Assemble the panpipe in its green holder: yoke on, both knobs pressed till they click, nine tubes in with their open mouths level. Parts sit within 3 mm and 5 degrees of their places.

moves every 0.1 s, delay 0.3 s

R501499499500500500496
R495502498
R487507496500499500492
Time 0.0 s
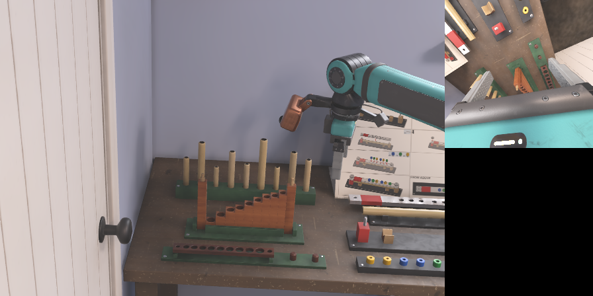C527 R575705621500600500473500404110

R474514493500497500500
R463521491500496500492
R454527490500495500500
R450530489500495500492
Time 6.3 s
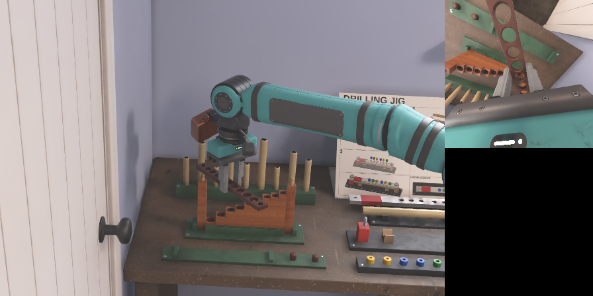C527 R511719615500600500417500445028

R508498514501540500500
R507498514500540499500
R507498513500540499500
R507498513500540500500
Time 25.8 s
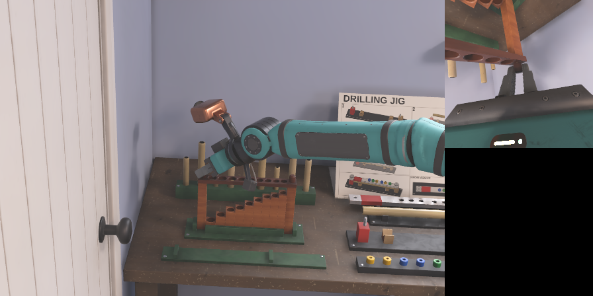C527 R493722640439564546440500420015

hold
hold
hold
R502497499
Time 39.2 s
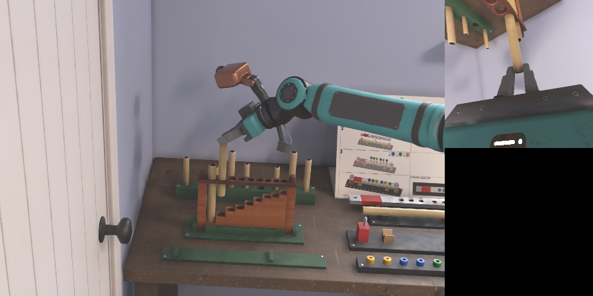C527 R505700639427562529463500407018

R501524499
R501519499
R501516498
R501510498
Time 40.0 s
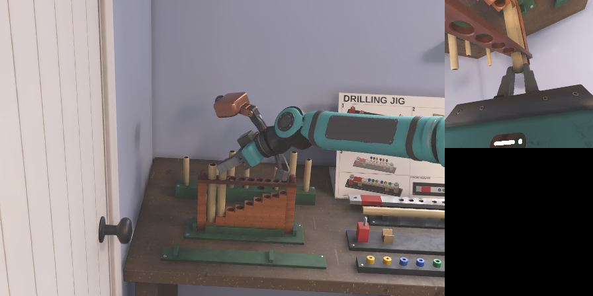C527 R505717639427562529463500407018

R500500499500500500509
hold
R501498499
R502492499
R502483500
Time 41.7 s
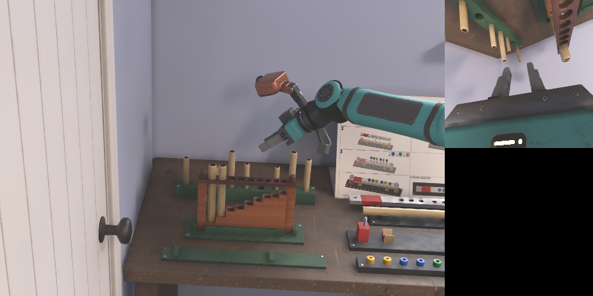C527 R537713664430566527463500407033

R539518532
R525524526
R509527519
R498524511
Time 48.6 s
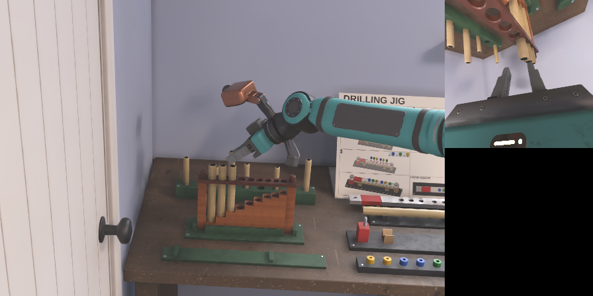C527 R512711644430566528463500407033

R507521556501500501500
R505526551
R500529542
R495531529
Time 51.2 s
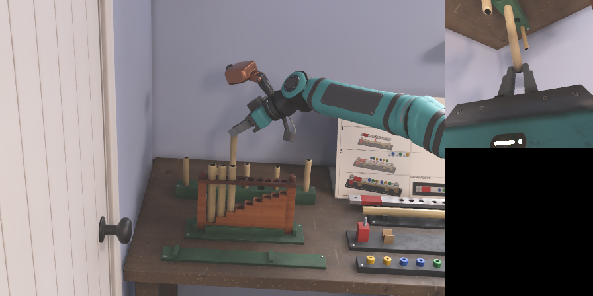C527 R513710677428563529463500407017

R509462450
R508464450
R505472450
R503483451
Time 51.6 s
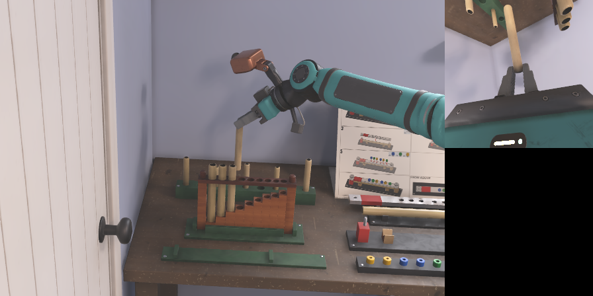C527 R516695658428563529463500407017

R501496461
R501503474
R501505488
hold
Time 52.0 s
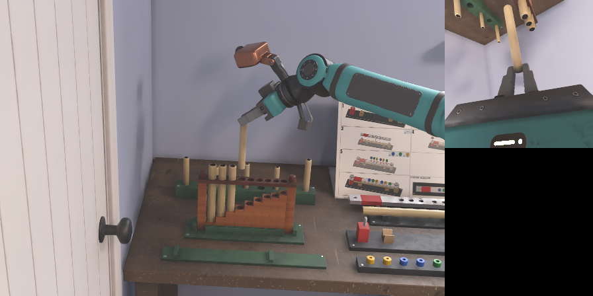C527 R517688643428563529463500407017

R501500498
hold
hold
hold
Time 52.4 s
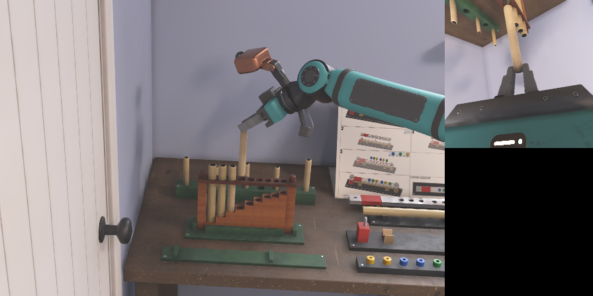C527 R517689639428563529463500407017

R501504499
R501511499
R501519499
R500524498
R501529498
R501532498
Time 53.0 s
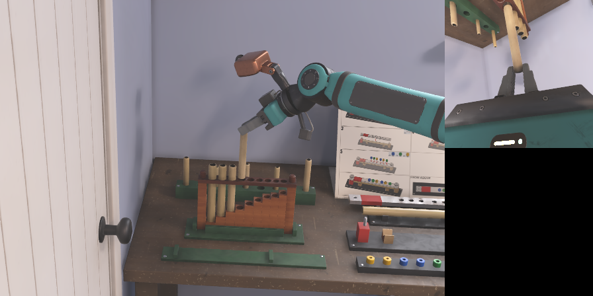C527 R517692638428563529463500407017

R501534499
R501534499
R501530499
R501525499
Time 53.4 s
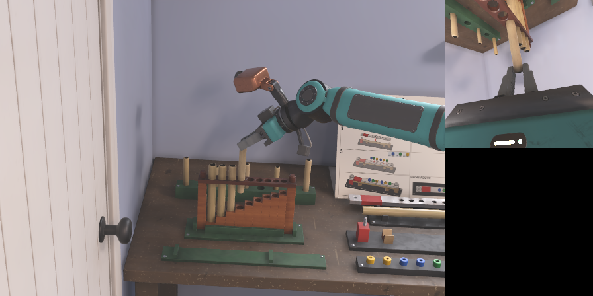C527 R517703638428563529463500407017

R501520499
R501517499
R501510498
hold
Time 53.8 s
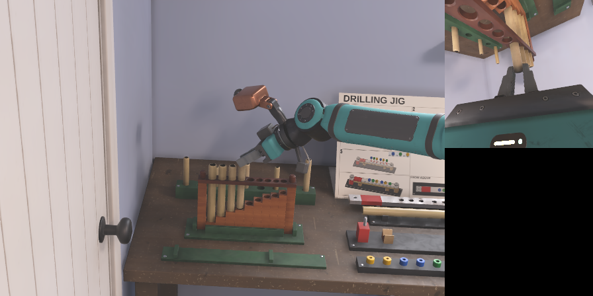C527 R517714638428563529463500407017

hold
hold
R500499499500500500510
R500499499500500500509
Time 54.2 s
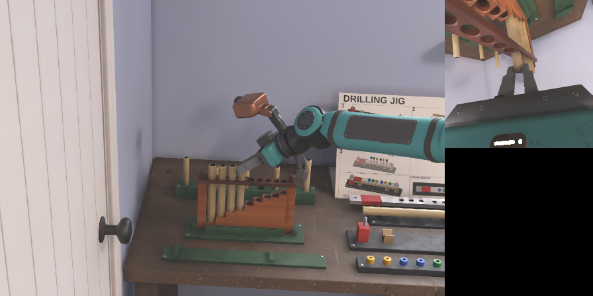C527 R517717638428563529463500407017

hold
hold
R501496499
R502487500
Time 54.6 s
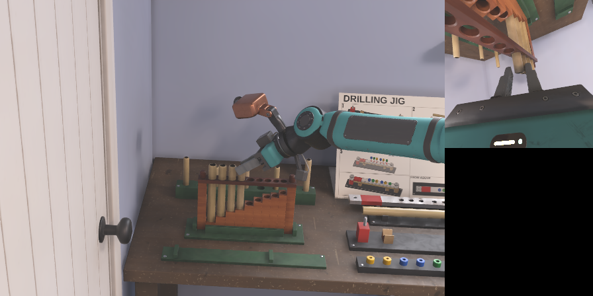C527 R517718638428563529463500407026

R506479503
R520481514500500499500
R535492527500500499503
R547504537500500499500
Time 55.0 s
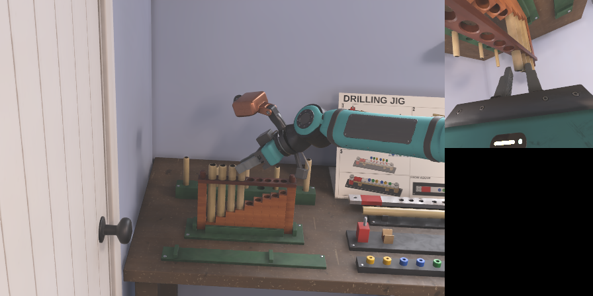C527 R517715639428563529463500407026

R551511541499500499500
R552513541499500498500
R552513542
R552513541500500498500
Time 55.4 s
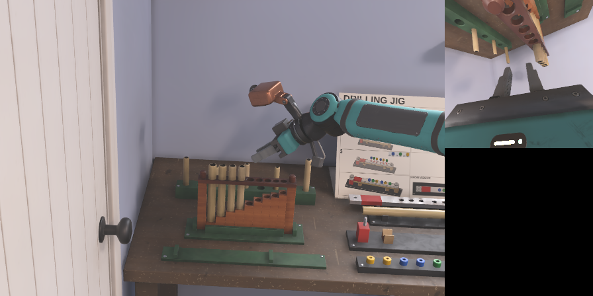C527 R530713648429564529463500407029

R552513541500500498504
R552514541
R550515541499501498500
R540520537
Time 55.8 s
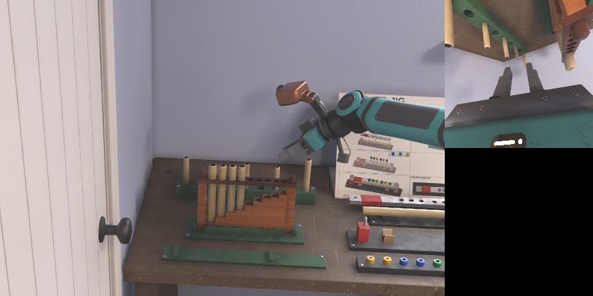C527 R548719663430566528463500407029

R526526530
R509527520500500499500
R498523510
R495513503
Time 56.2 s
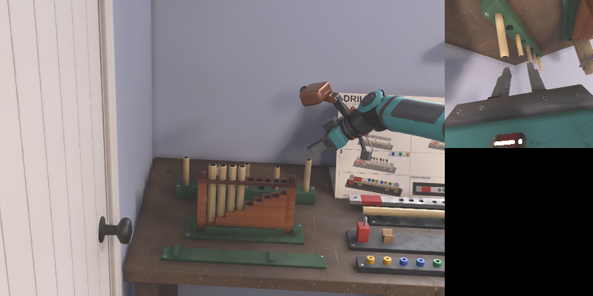C527 R564725678431567527463499407033

hold
R500500499
hold
hold
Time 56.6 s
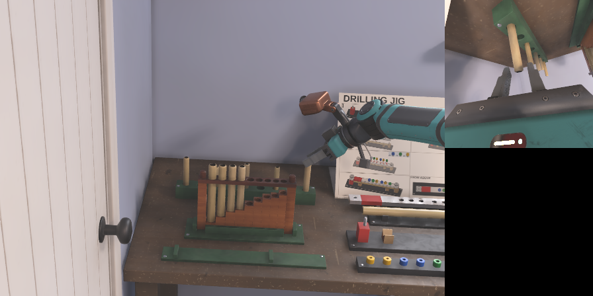C527 R564733682431568527463500407033

R500498499500500500467
hold
hold
R501499498
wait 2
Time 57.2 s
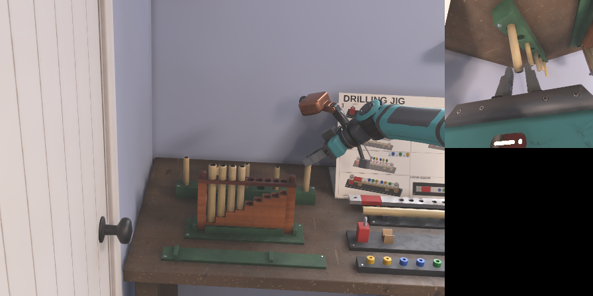C527 R564733682432568527463500407016

hold
hold
R500489499
R500477499
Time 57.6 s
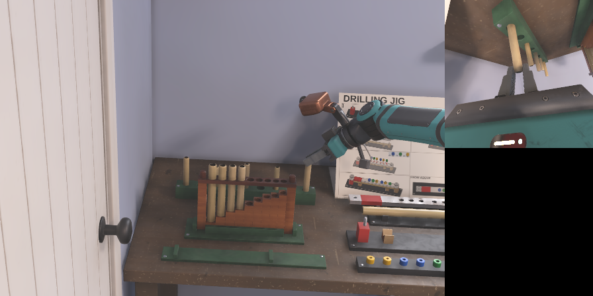C527 R564733682431567527463500407016

R499462498
R496454495501500500500
R485453485
R472458475
R462465467
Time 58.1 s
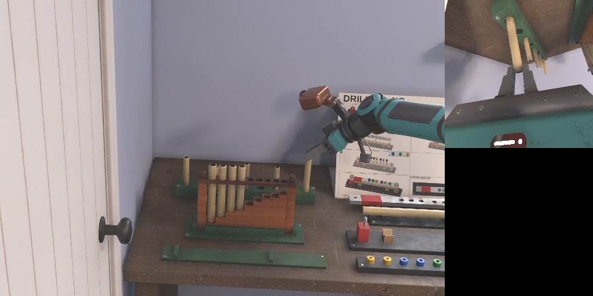C527 R564725682432568527463500407016

R458468464
R458469463
R458469463
R457470463
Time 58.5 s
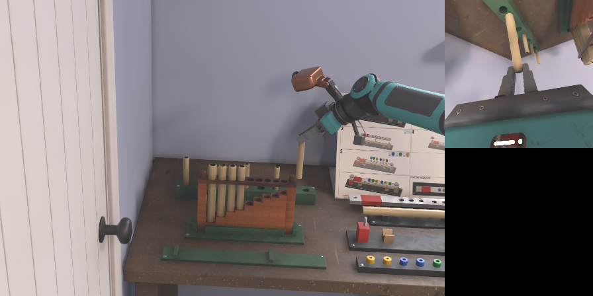C527 R556712675432568528463500407016

R457470463
R457470462
R459471461
R468477457
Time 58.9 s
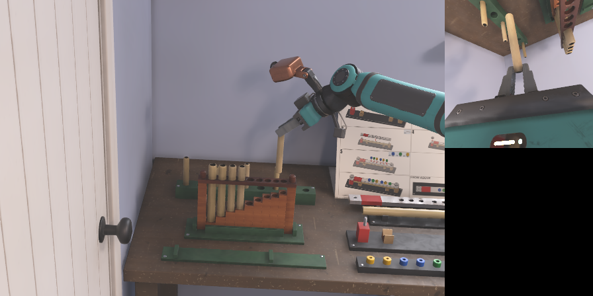C527 R540702663432568528463500407016

R479485455
R490495462
R497502473
R500505487
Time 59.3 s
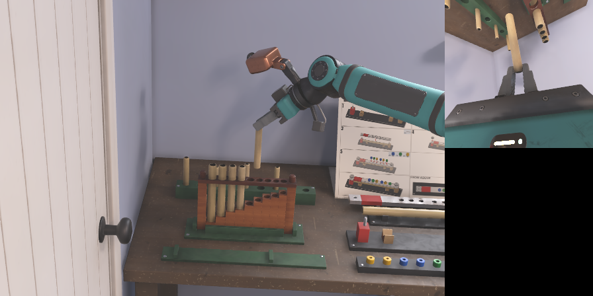C527 R526693649432568528463500407016

hold
R501499498
hold
hold
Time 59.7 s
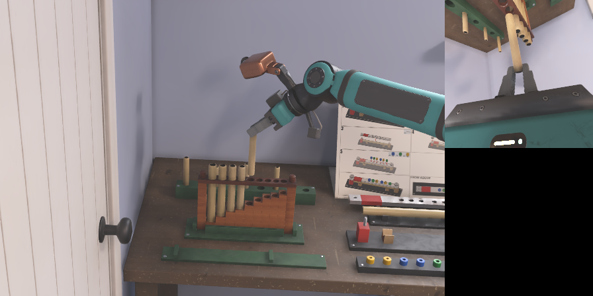C527 R523693639432567528463500407016

R501504498
R501510498
R501517498
R501520499
R501525499
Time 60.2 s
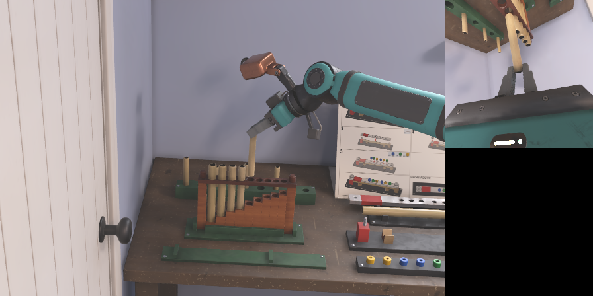C527 R523693638432568527463500407016

R501529499
R500530498
R500529499
R501525499
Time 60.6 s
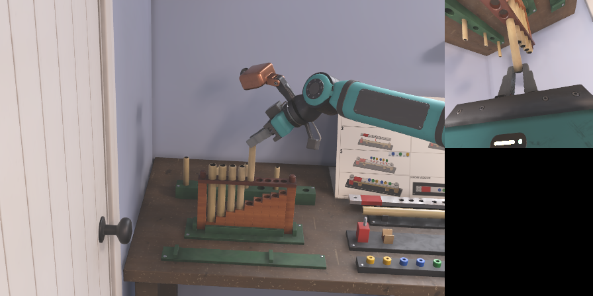C527 R523700638432567528463500407016

R501522499
R501518498
R501515498
R501509499
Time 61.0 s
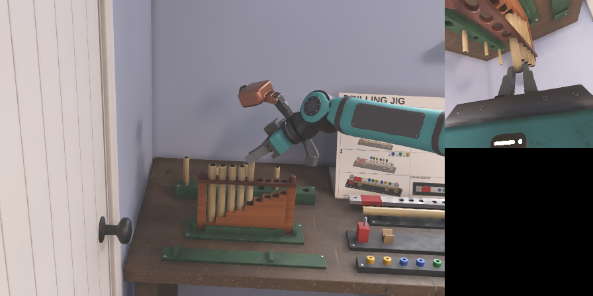C527 R523711638431567527463500407016

hold
hold
hold
R500500499500500500510
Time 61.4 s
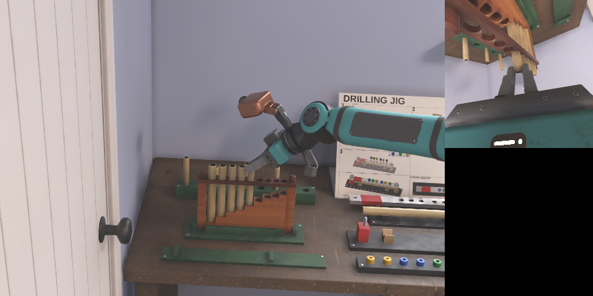C527 R523717638431567528463500407016

R500500499500500500509
hold
hold
R501492499
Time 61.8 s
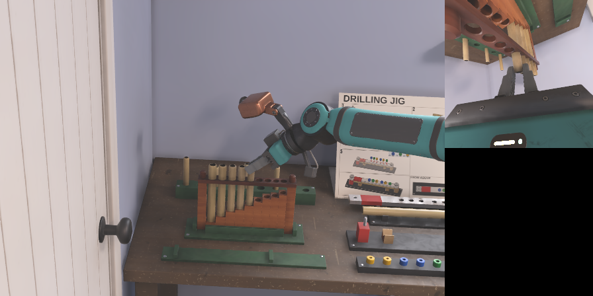C527 R523718638431567527463500407025

R500482500
R493479508
R480487522501500501500
R468501536501500502503
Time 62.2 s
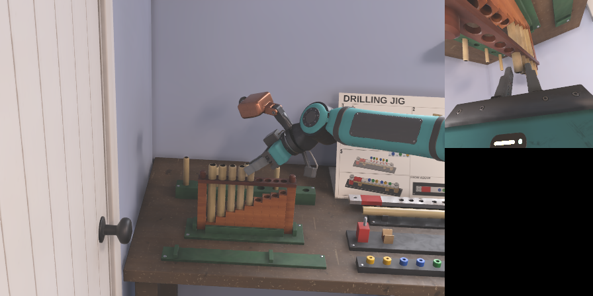C527 R523717638431567527463500407025

R461512545501500503500
R460516546501500503500
R461517546501500503500
R460516546501500503500
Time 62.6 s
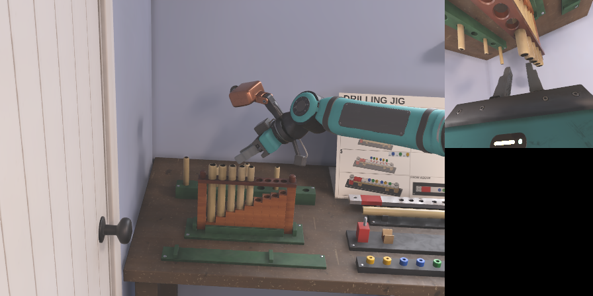C527 R515714647431566528463500407028

R460516546501500503500
R460517546502500503504
R461517546502500503500
R463519541
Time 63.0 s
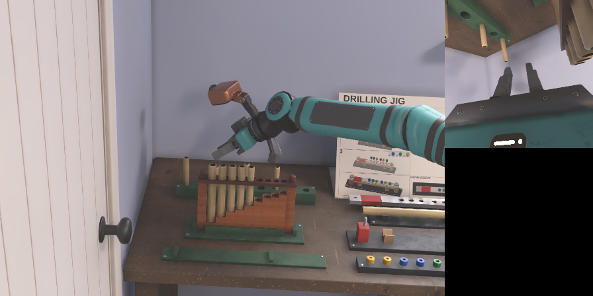C527 R501720664429564528463500407028

R468524532501501502500
R475526520
R483523510
R490516504
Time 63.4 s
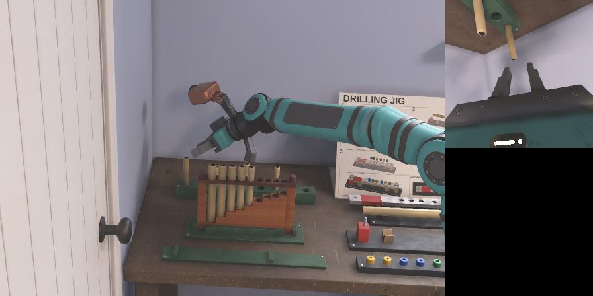C527 R487727680427562529463500407032

hold
hold
R501498499
hold
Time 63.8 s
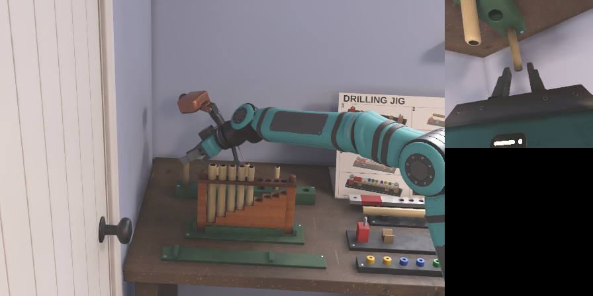C527 R480736684427561530462500407032

hold
R501498499500500500468
hold
hold
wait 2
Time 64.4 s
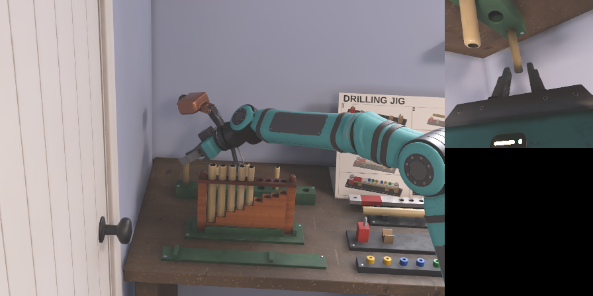C527 R480736685427561530462500407030

hold
R500487499
R501475499
R503459497
R509451493
R522453483
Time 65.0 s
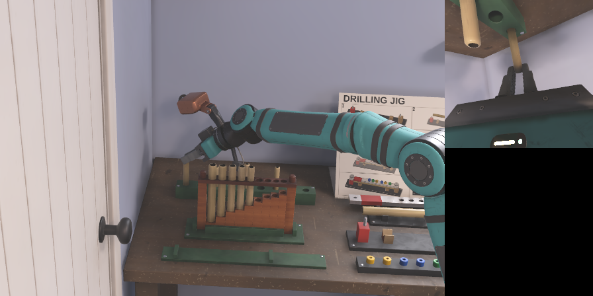C527 R480736685427561530462500407015

R536459472
R546466464
R550469462
R550472463
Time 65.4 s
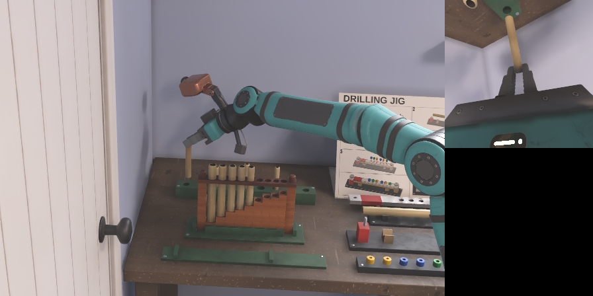C527 R483721683427561530462500407015

R550473463
R549472462
R549472461
R550471461
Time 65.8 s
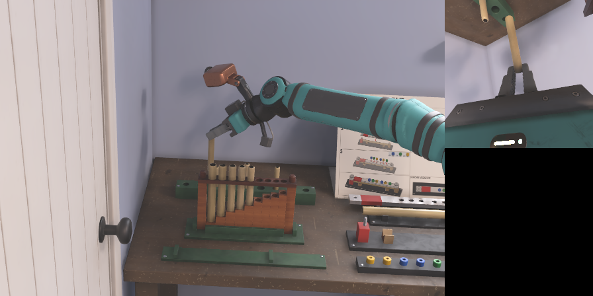C527 R500710670426561530462500407015

R549473461
R539477456
R527484453
R514495459
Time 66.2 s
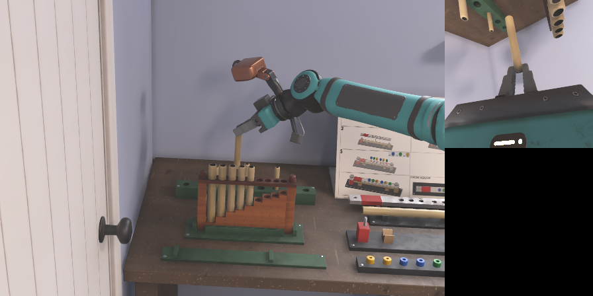C527 R517700657426561530462500407015

R506503471
R501506486
R500502494500499500500
hold
